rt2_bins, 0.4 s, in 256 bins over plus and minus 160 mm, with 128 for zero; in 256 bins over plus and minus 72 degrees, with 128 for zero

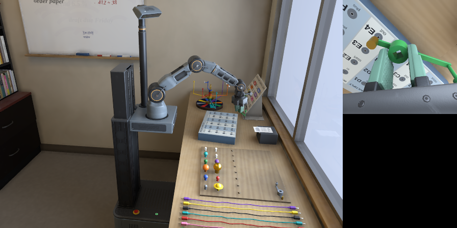R 625 138 150, 11 12 -99, 75 -66 0, 24. Base. Camera 359 -1688 896, -11 91 -40, 99 12 1

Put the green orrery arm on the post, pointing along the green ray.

0 102 215 148 129 128 149 252 128 128 128
